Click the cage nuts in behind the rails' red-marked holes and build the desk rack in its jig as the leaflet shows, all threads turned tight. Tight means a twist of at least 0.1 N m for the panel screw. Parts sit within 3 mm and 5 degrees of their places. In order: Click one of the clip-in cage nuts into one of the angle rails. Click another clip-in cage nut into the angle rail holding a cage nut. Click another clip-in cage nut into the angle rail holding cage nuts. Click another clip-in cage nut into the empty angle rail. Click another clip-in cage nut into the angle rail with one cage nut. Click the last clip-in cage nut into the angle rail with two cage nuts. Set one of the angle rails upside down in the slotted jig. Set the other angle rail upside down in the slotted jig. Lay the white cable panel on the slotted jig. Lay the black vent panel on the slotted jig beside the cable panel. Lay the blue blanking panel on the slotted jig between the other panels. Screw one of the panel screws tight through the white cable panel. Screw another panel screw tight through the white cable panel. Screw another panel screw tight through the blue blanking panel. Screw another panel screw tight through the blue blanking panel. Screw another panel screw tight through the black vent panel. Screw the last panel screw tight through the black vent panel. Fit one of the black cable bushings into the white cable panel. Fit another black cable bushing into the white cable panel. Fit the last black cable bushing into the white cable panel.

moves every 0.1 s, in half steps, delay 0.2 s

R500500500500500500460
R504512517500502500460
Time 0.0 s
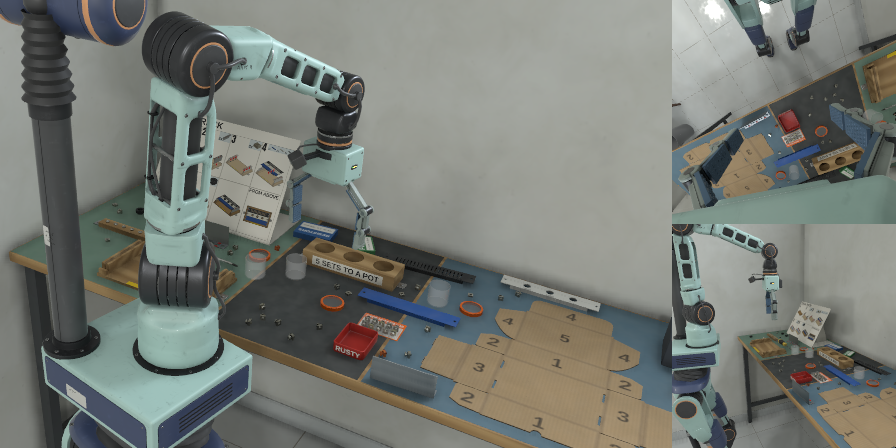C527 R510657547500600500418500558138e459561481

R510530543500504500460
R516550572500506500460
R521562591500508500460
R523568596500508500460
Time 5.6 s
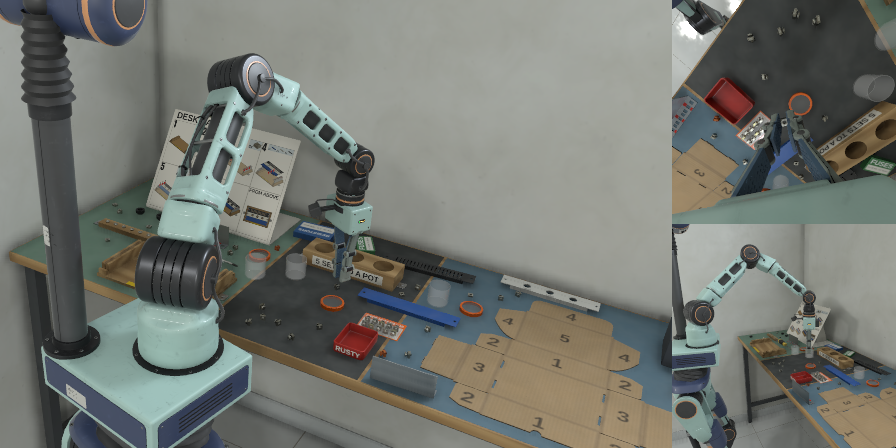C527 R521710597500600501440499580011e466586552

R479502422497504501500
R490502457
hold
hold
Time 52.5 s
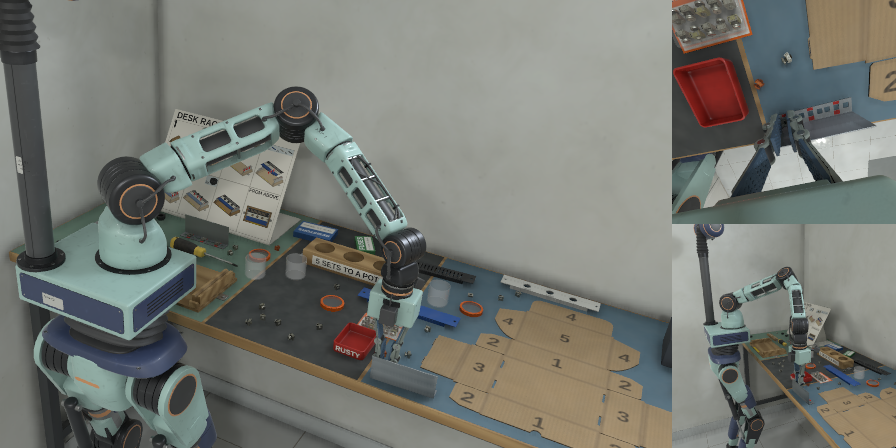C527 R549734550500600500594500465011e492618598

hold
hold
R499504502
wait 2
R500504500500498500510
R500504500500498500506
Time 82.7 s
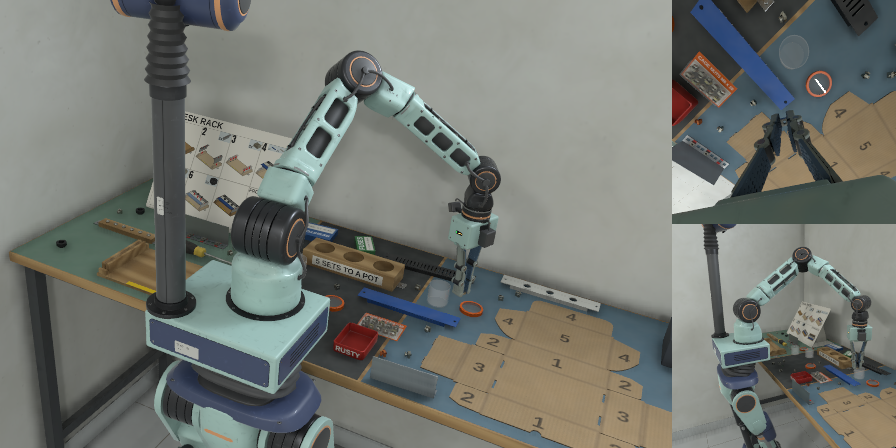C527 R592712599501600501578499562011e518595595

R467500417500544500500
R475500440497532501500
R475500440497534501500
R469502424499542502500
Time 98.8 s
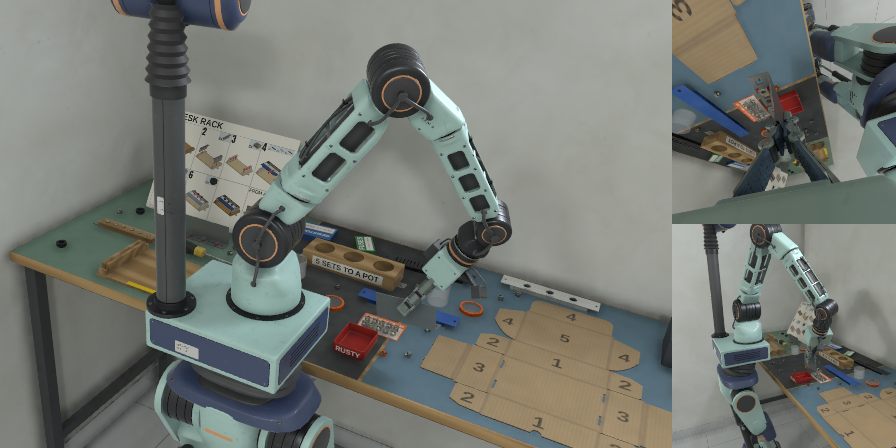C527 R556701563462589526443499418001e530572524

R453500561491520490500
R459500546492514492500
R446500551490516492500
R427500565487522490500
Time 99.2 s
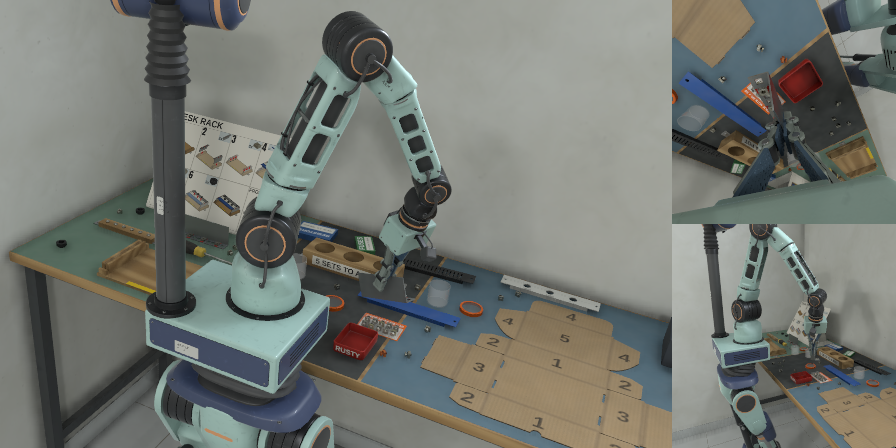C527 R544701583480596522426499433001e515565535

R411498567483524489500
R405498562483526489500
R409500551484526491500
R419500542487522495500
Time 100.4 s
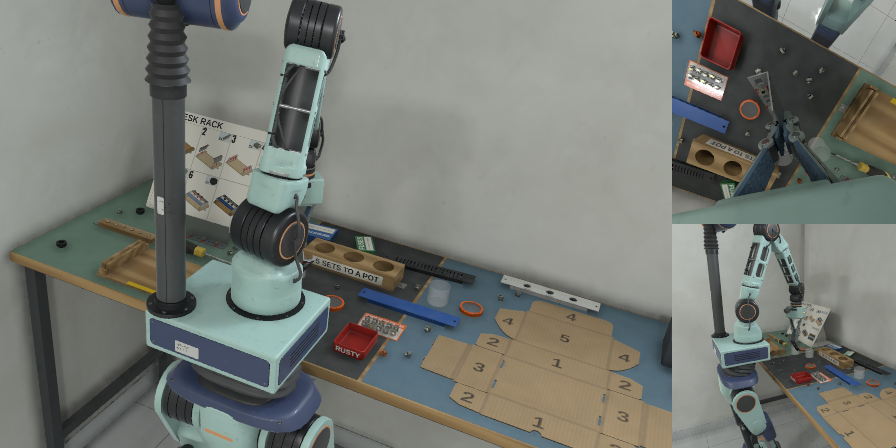C527 R492701609502600491403499474001e497565559

R440500494485522500500
R422500494478528502500
R402500500471534501500
R399500514471536503500
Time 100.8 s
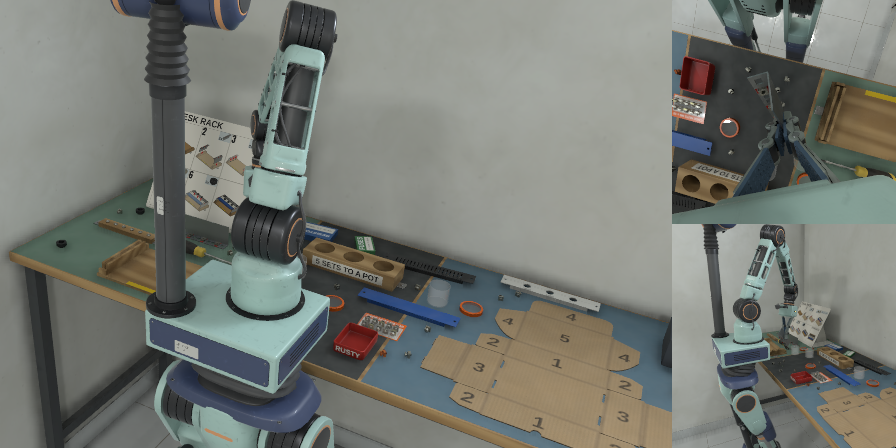C527 R474701608501597475400499493001e494569570

R415498521474532504500e499548571
R440498520481524505500
R444500526484522506500
R422500541479530509500
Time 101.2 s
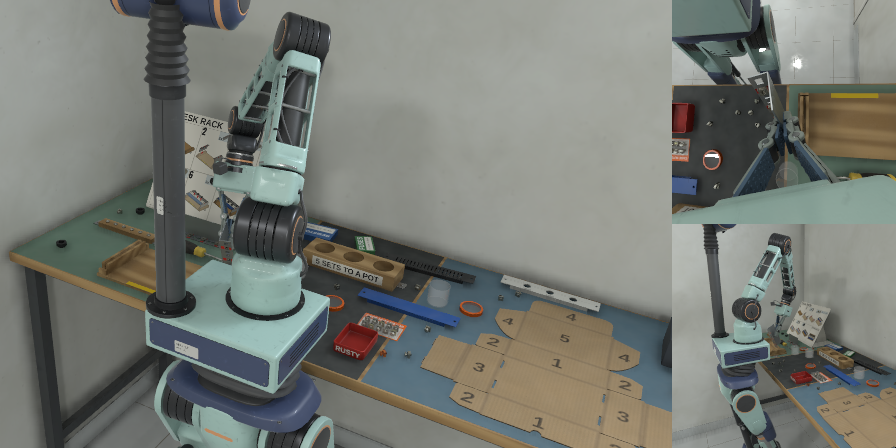C527 R454701610492590456402500517001e492578586

R395500558470540514500
R379502573465546516500
R381512572467546517500
R404536558476538516500
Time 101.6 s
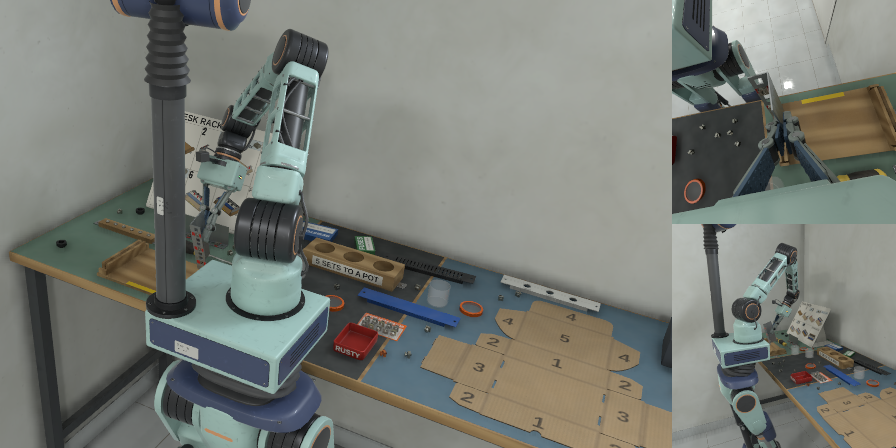C527 R437701619476580445408499539001e491590599

R438558539486526514500
R473570519
R493564506499504502500
R500542500
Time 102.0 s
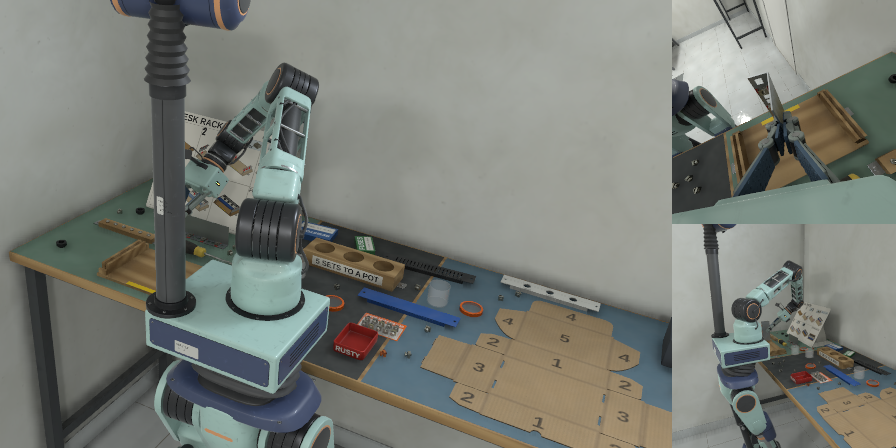C527 R416708631453565440421500562001e487611613

R502524501
R502516501
R500514500
hold
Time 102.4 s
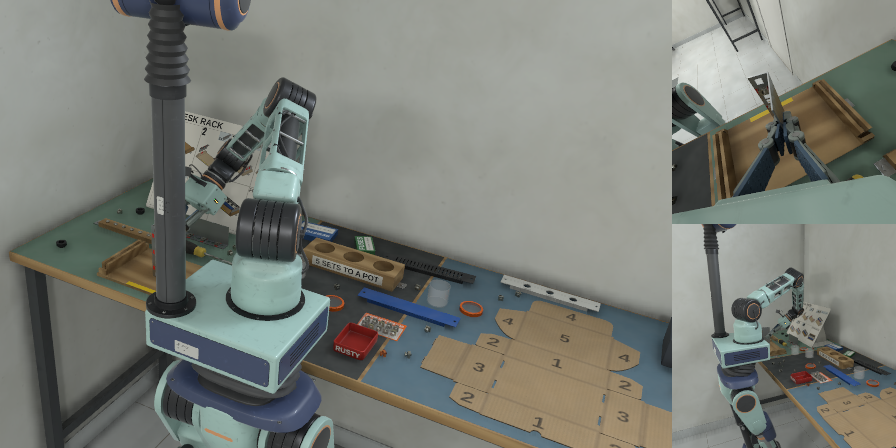C527 R415718632452564440422500563001e487618617

hold
hold
R503504499
R503502499500500500516
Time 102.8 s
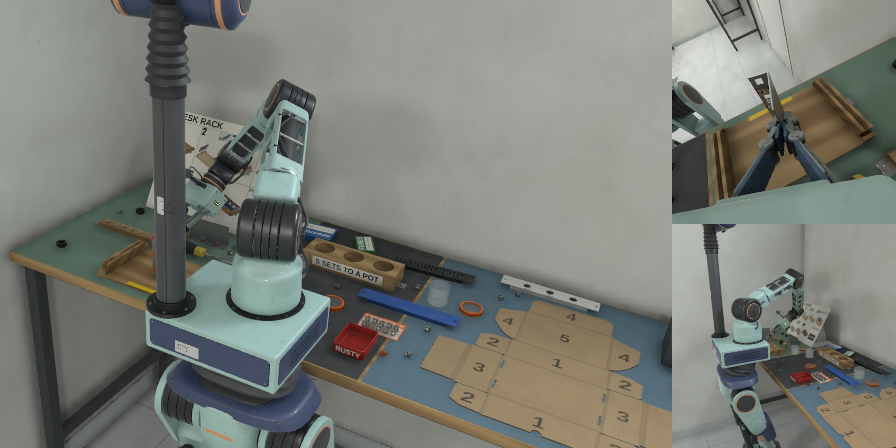C527 R415719632451564440422500563001e486619617

hold
R500500500
hold
R500500500500500500534
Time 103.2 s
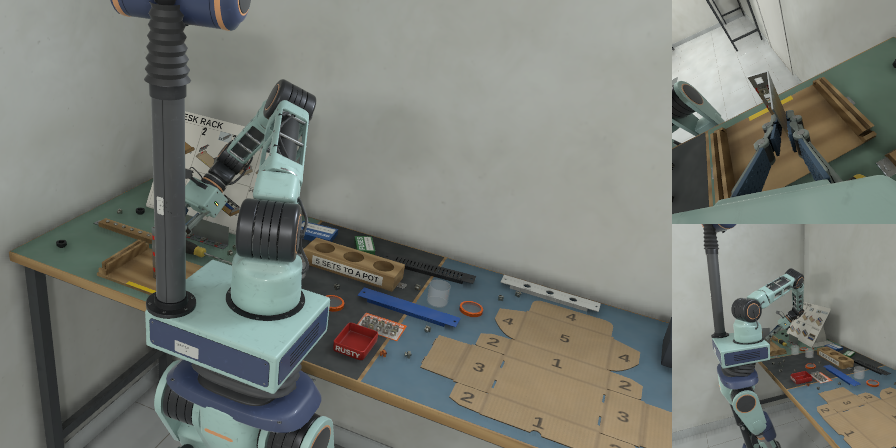C527 R415720632451564440422500563017e487619617

R507500494
R514498488503500499500
R511498489509500493500
R504500491517500485500e493452480
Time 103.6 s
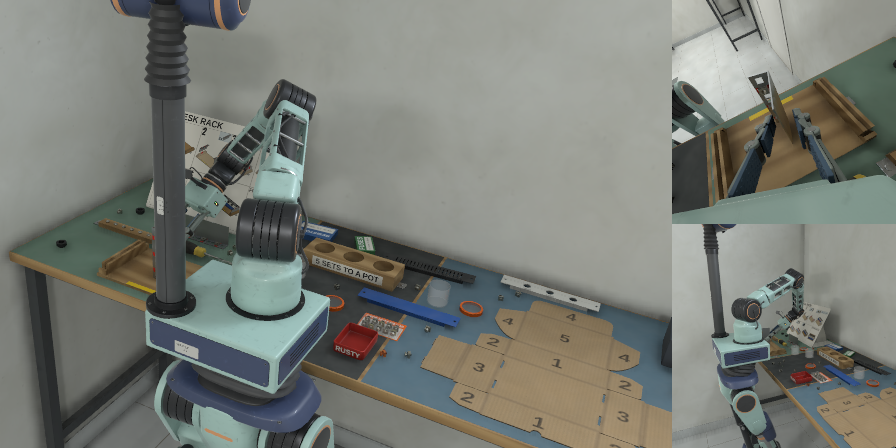C527 R416720631451564440422500563039e487619617

R496502490530500474500
R494502489543500464500
R490500487550500458500
R490500487553498457500
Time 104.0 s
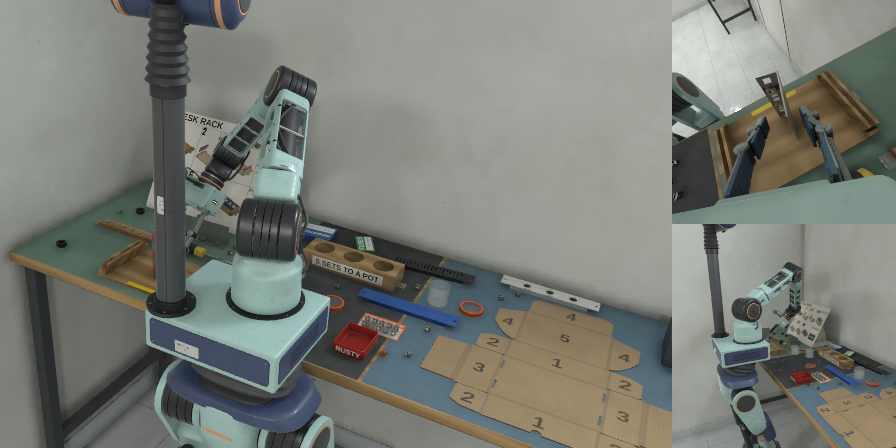C527 R417720629459576450423500563056e485608612

R491500490553498455500
R491498490553500457490e389442402
R489496489549500460500e396464407
R493498491543500464500
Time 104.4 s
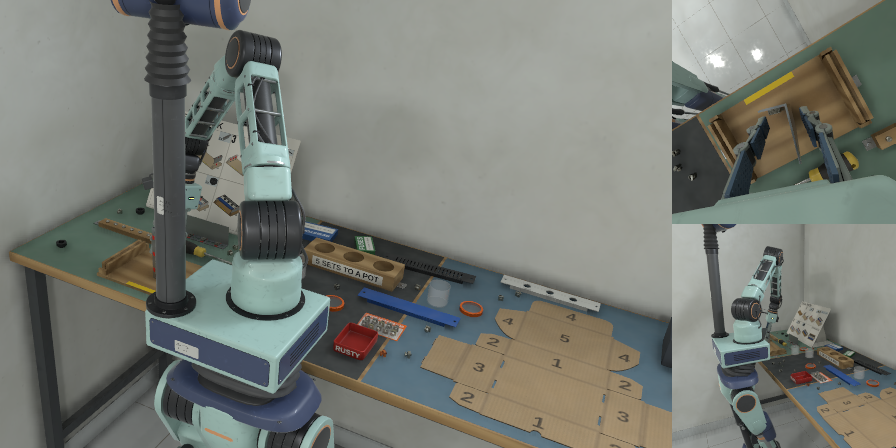C527 R415720626486598483422500563056e465588594

R492500492543500464500
R490498492544500462500
R490496492546500463500
R493498491547500461500
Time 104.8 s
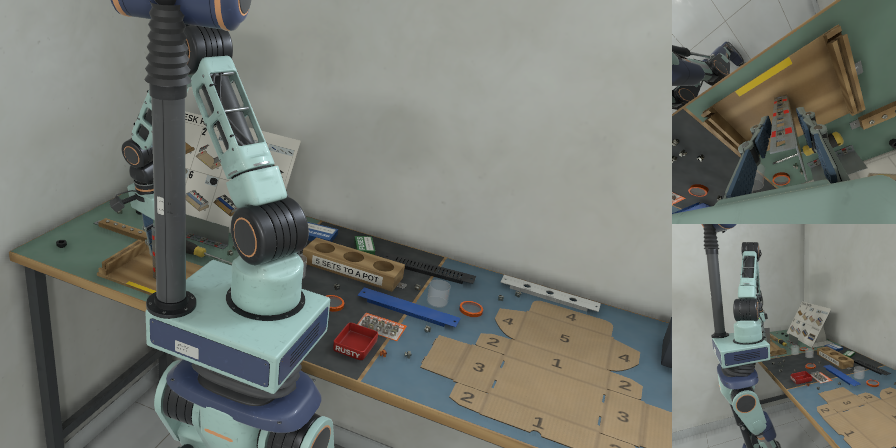C527 R413720624513598517422500563046e443583574

R493498491547500459500
R492496492542500466500
R495496496532500476500
R498498499516500487500
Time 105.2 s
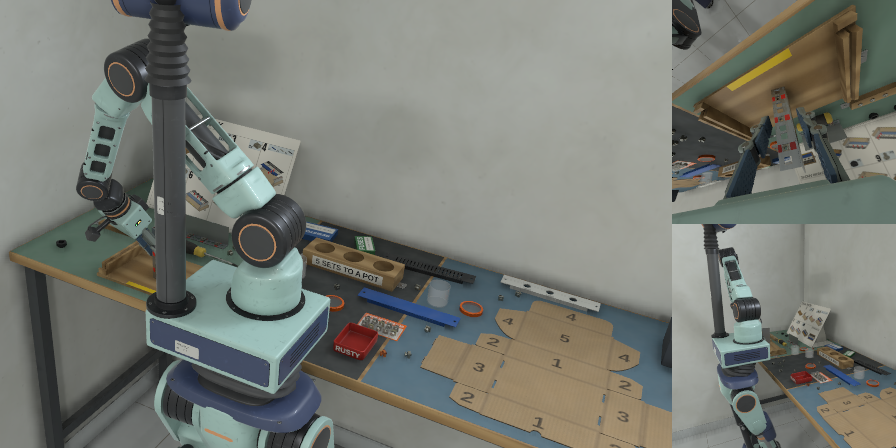C527 R411719622538580547422500563046e420591554

R500500500507500494500
hold
hold
hold
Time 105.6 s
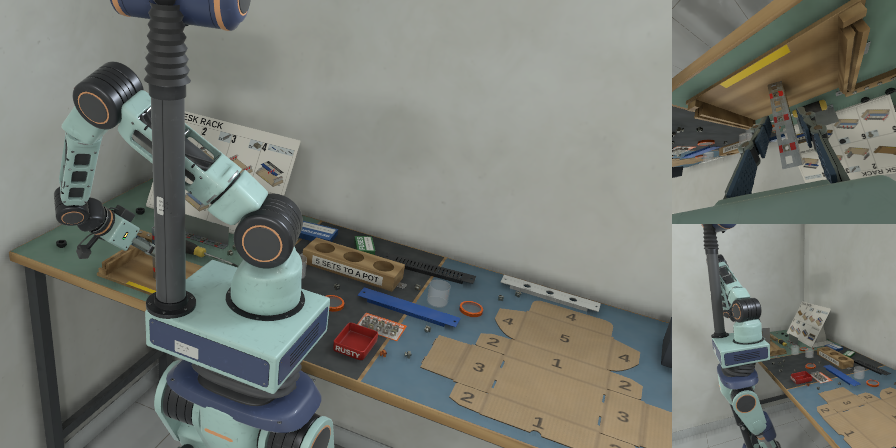C527 R410719621546567558422499563046e412599546

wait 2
R501502498498500499500
R499504497
R499502497498500499500
hold
R502500501
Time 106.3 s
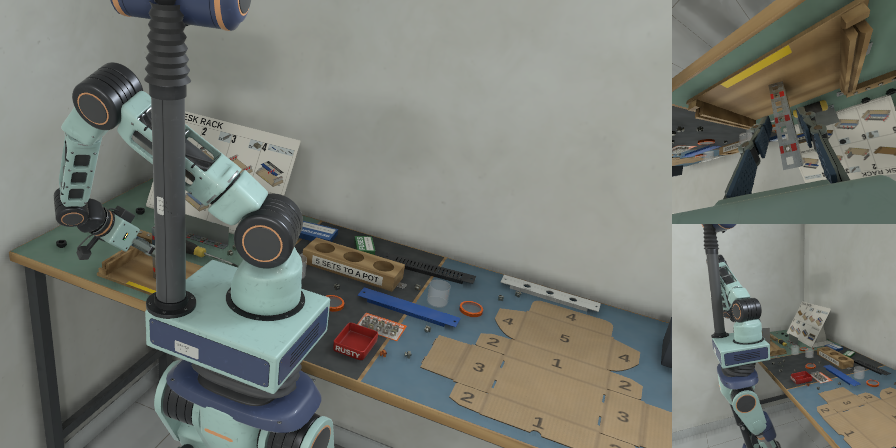C527 R410719621547567557422500563046e412599546

R502500501500500500460
R500500500500500500460
R500500500500500500460
R500500500500500500461
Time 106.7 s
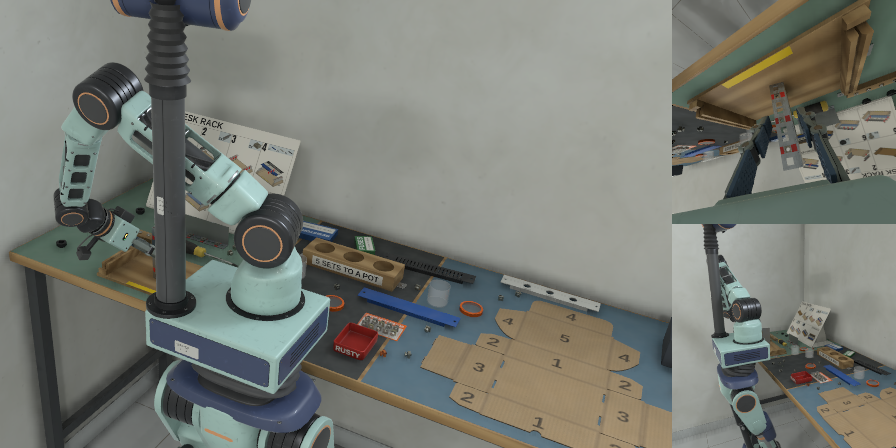C527 R411719621547567557422501563046e412599546

hold
hold
hold
hold
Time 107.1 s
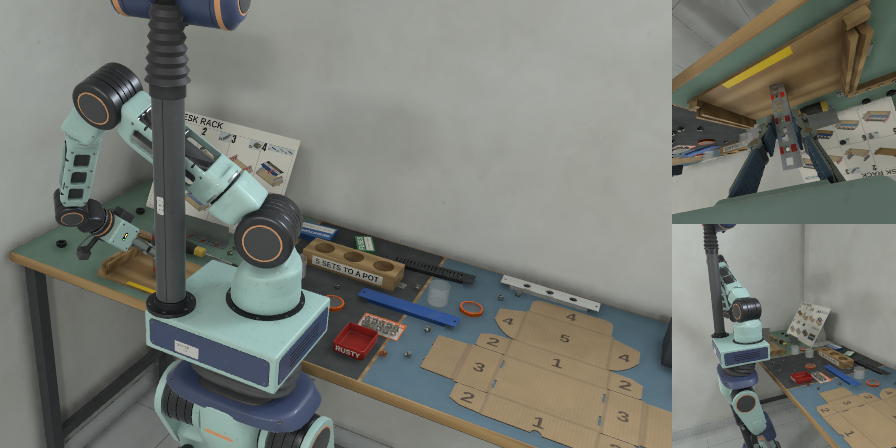C527 R411719621547568557422501563026e412599546

R496476505491498505500
R492454510478496512500
R488456519460496524500
R483472525448494532500
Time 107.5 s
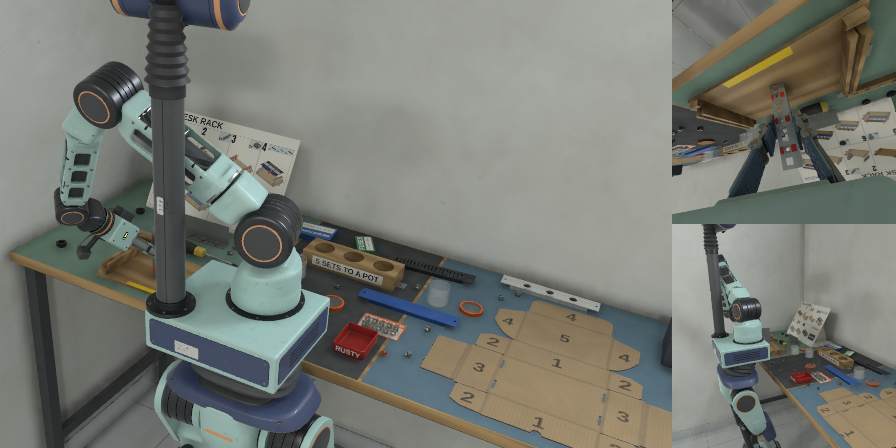C527 R410718621546569556422501562026e414597547

R477482529442492536500
R477488529441490538500
R475494529441490538500
R475502529441490538500
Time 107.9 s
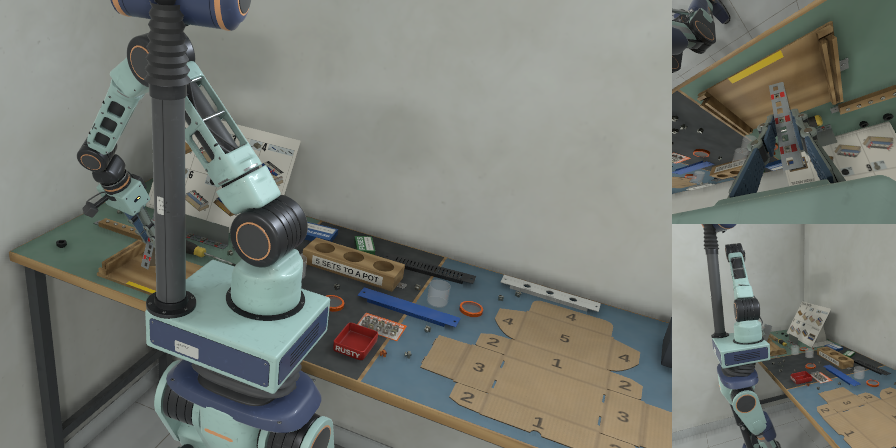C527 R407711625527592528418506558026e434583565

R475510529440492540500
R475512529438492539500
R475514529440492540500
R476518527443492539500
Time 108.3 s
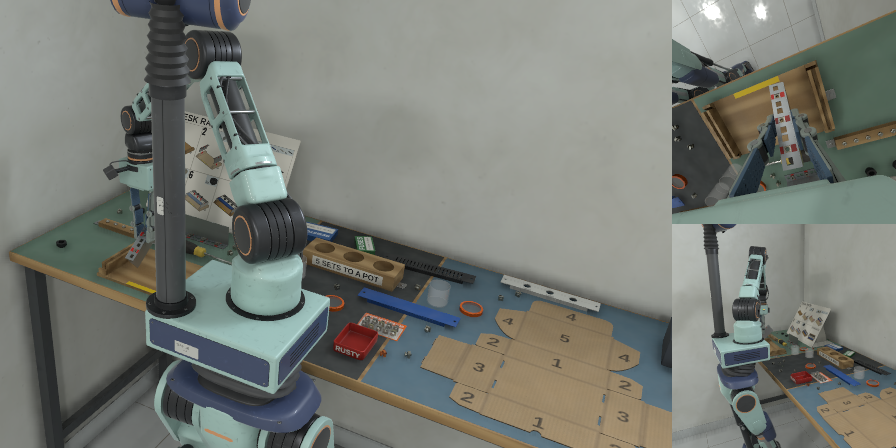C527 R401711632496598480412506548026e454595597

R480516522452494532500
R487514516464496524500
R491508507479498513500
hold
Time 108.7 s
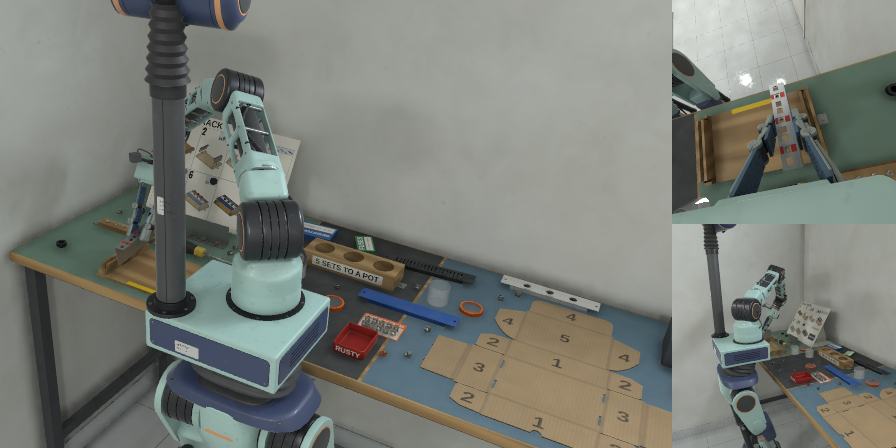C527 R397714637477581446409502541026e460616612

R498498499499500502500
hold
R502500501
hold
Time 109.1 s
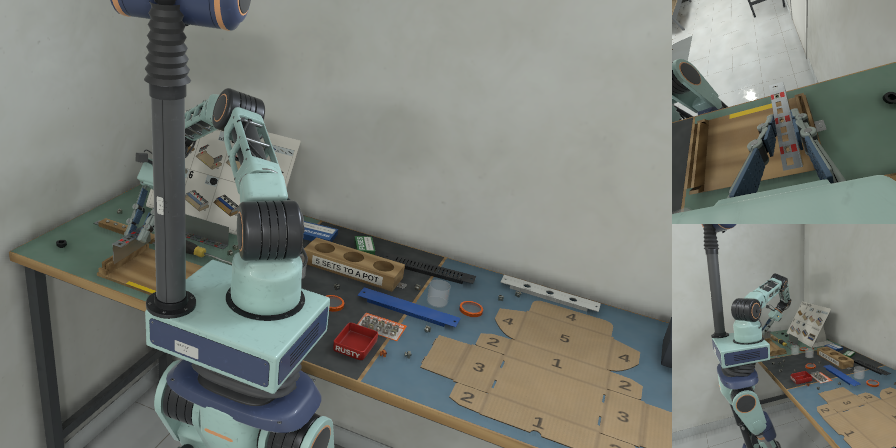C527 R396715638473574439409500540026e460625615

hold
hold
R484500508499500502500
R467500517500500504500
R467506517500500504500
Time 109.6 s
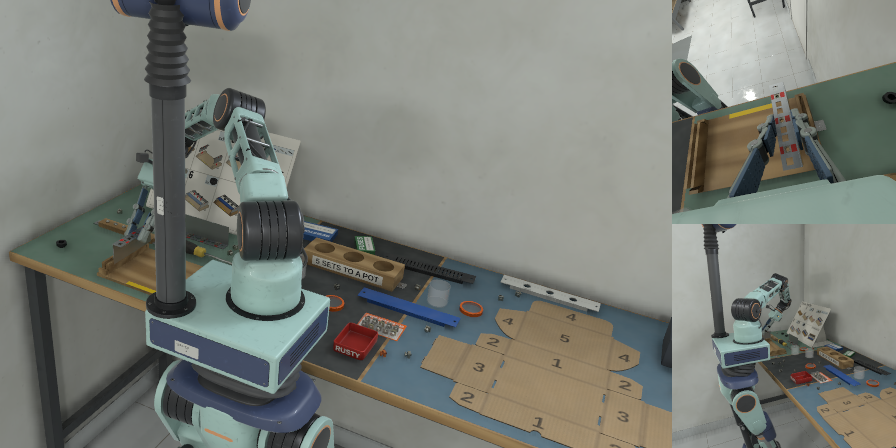C527 R396715638473574439409500540026e460625615

R478510510500500504500
R489514506
R497518503
R500522500
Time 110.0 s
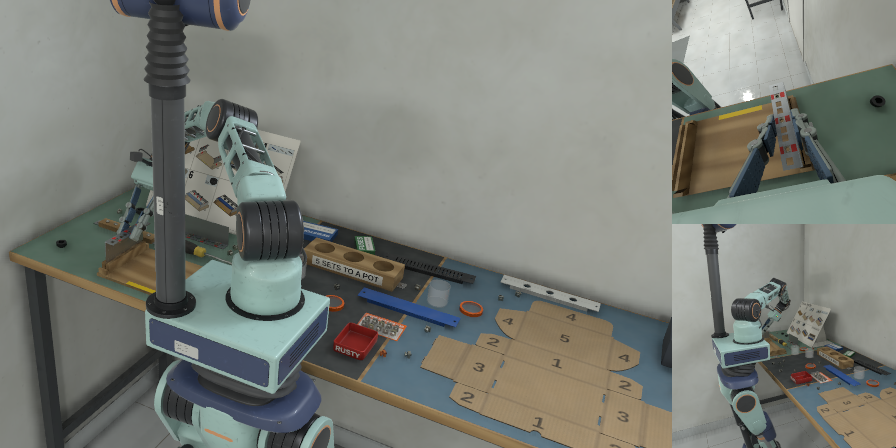C527 R390716641471573439409497540026e456634616

R500528500
R498530499
R499526502
R500514500
